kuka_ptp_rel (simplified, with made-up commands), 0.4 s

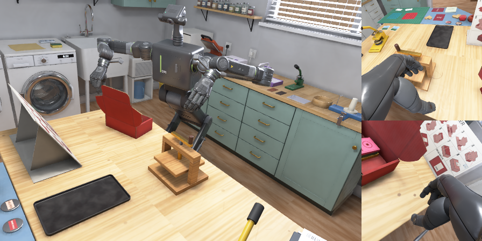R joints 78 81 -71 134 65 -60 39, 407 -261 919, 5 1 -100, 94 34 5, 26, tips 15 19 125, 15 75 126, 6 44 74, -10 40 66, -21 39 60. L joints 39 94 -14 124 86 -64 66, 428 345 1041, 15 -42 -89, -93 -36 1, 77, tips 15 0 124, 21 -93 125, 4 -93 126, -13 -94 121, -28 -94 107. Torso joints 231. Base. Camera 1421 884 1522, -77 -44 -46, -54 84 10

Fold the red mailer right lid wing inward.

R: GRIP(25.8)
L: PTP_REL {A1 16.67, A2 -14.63, A3 -13.83, A4 -3.14, A5 0.26, A6 -6.36, A7 2.20}
L: GRIP(77.2)
